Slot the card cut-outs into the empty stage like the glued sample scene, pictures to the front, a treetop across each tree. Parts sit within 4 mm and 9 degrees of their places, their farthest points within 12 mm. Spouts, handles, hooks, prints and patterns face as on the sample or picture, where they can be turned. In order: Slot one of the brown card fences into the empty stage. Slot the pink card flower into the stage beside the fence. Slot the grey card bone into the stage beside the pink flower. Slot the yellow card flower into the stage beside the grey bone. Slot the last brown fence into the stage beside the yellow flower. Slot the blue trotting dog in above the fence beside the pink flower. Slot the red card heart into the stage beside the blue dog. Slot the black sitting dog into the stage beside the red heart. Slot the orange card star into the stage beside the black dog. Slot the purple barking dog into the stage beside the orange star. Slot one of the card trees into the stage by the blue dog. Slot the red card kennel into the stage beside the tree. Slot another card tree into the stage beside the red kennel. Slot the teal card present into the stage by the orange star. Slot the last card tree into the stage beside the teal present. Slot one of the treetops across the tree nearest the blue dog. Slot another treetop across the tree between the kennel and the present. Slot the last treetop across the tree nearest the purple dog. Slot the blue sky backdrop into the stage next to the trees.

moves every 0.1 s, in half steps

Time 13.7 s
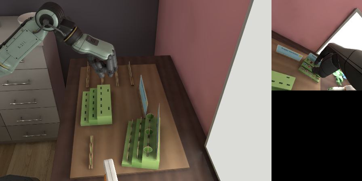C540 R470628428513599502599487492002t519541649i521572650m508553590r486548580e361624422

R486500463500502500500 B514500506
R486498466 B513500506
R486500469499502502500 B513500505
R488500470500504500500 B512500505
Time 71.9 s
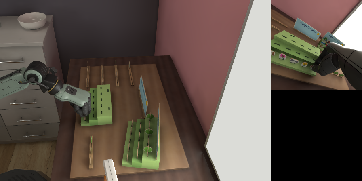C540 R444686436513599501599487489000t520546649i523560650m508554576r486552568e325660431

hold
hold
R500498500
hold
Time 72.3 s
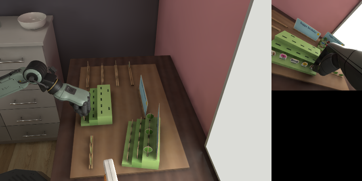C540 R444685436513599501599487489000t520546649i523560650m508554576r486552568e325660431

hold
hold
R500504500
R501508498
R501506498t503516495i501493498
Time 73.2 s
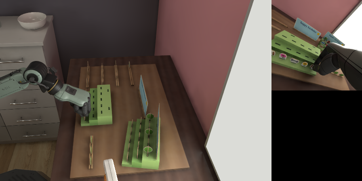C540 R444686436513599501599487489000t520547649i522563650m508554576r486552568e325660431

R499496502t503515495i502489496
hold
hold
R500498500500496500500
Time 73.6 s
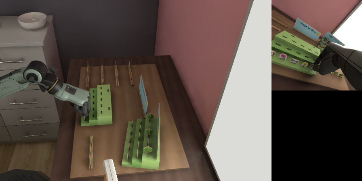C540 R444685436513599501599487490000t520549648i522564651m508554576r486552568e325660431

R500498500500494500500
R500500500500496500500
hold
hold
hold
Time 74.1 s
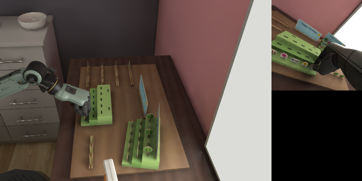C540 R444685436513599502599487492000t520549648i522564651m508554576r486552568e325660431

R500504497
R500506497
R500506497
hold
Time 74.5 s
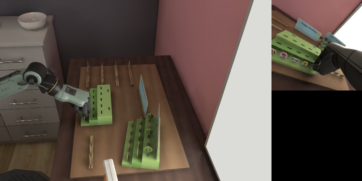C540 R444686436513599502599487492000t520549648i522564651m508554576r486552568e324660431

R500502500
hold
hold
R500498500
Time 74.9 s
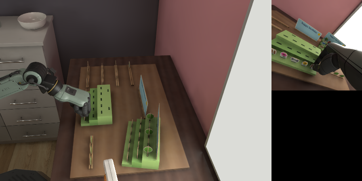C540 R444686436513599502599487492000t520549648i522564651m508554576r486552568e324660431

R500496500
R502496501
hold
hold
hold
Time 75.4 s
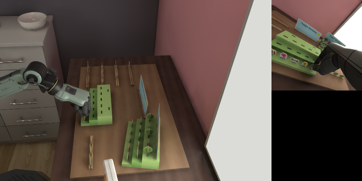C540 R444685436513599502599487492000t520549648i522564651m508554576r486552568e325660431

R500504500
R501508498
hold
R500504500
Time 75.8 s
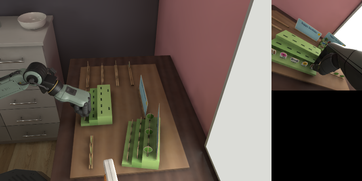C540 R444686436513599502599487492000t520549648i522564651m508554576r486552568e325660431

hold
hold
R498500499
R497496500
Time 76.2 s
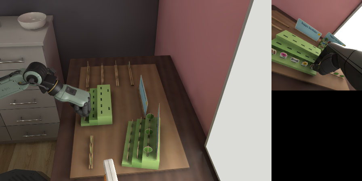C540 R444686436513599502599487492000t520549648i522564651m508554576r486552568e325660431

hold
hold
hold
R500498500500496500500
R503498500500494500500
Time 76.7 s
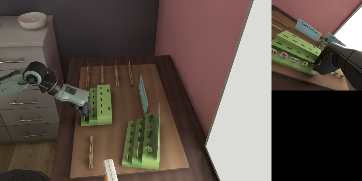C540 R444686436513599502599487494000t520549648i522564651m508554576r486552568e325660431

hold
hold
hold
R497500500
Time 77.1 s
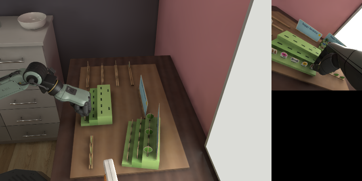C540 R444685436513599502599487495000t520549648i522564651m508554576r486552568e325660431

hold
hold
hold
R503506500
R504508501
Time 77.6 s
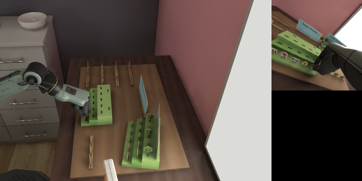C540 R444686436513599502599487495000t520549648i522564651m508554576r486552568e325660431

R503506500
hold
hold
hold
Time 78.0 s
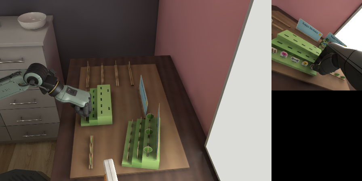C540 R444687436513599502599487495000t520549648i522564651m508554576r486552568e325660431

R500506500
R497512500
R497510500
hold
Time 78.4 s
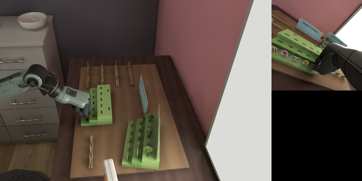C540 R444688436513599502599487495000t520549648i522564651m508554576r486552568e324660431

hold
Rt502509497i501490497
R500504500t501503499i501497499
Rt500499500i500501500
hold
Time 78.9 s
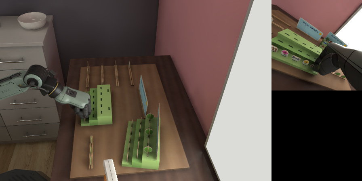C540 R444688436513599502599487495000t520546649i523563650m508554576r486552568e324660431

R500502500i499503500
R498502499t500501499i499504500
R496500499t501499499i499509501
R496496499t500494500i498516501m500499504r500498503
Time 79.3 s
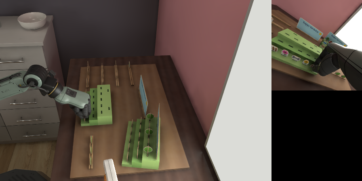C540 R443688436513599502599487495000t520545648i522564651m508554576r486552568e323660431

R497482500t500493500i498518500m500500507r500497507
R500466503t500495500i498516498m500500507r500497508
R506456528t500499500i499510497m500500503r500498508
R512458558500502500500i500497499m500498505r500499505
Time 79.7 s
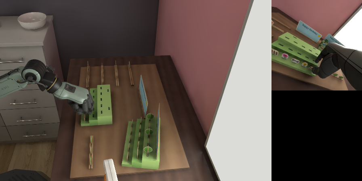C540 R443682438513599502599487495009t520540648i520581650m508554583r486549576e326660431

R517472585i501492501m500498505r500500504
R520490600i501491501
R521498606m500500503
R520500607500502500500m500501502
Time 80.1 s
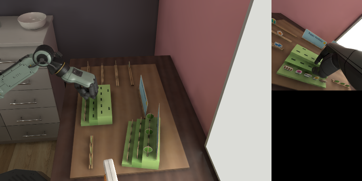C540 R448679459513599501599487494003t520540648i521573650m508552588r486549580e335660432

R520500607
R520500607503502500500
R521498606
R519500605
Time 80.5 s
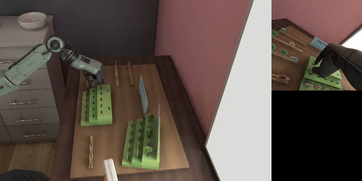C540 R452679483513599501599487492003t520540648i521572650m508553589r486549580e346659440

R518510593500500500500
R515520578500502500500
R510526549
R504526521
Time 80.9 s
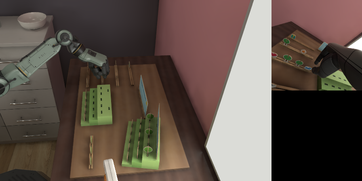C540 R456683500513599501599487491003t520540648i521572650m508553589r486549580e353657448

R499516504
R498504499
hold
hold
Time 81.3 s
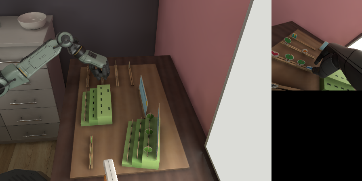C540 R456684500513599501599487491003t520540648i521572650m508553589r486549580e353657448

R500514510t500501500
R499524517t500504500i500496500
R498522512
R499516504t500504500i500496500
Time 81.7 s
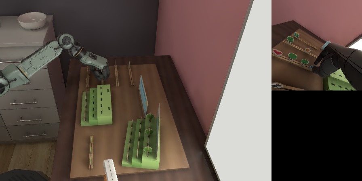C540 R456688503513599501599487491000t520543649i522569650m508553589r486549580e353657448

Rt500504500i501496500
Rt500504500i501496500
Rt500504500i501496500
Rt499504500i500496500
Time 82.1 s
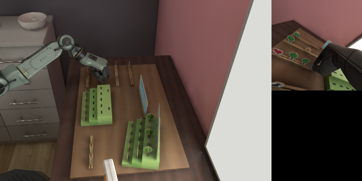C540 R456689503513599501599487491000t520547649i522566650m508553589r486549580e353657448

Rt500502499i500497499
Rt501507497i501493497m500500497r500500497
Rt501511495i502489495m500500496r500500496
R500498500t501512496
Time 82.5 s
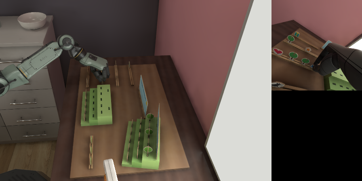C540 R456689503513599501599487491000t520548648i522564650m508553587r486549577e353657448

R500484500i502489496m500500496r500500497
R500468497m500500496r500500497
R495452483m500500496r500500497
R487444464m500500496r500501497
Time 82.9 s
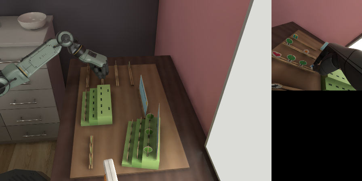C540 R455683501513599501599487491000t520549648i523564650m508553582r486549574e353657448

R477460436m500500496r500501497
R471484414500498500500
R470500412m500500497r500501497
R474504426
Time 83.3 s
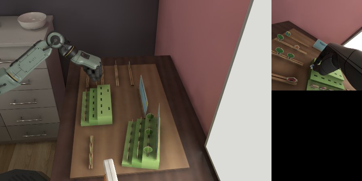C540 R450677485514599502599487492000t520549648i523564650m508553578r486550570e345659439

R484514456m500501498r500501497
R494520482
R499514494
hold
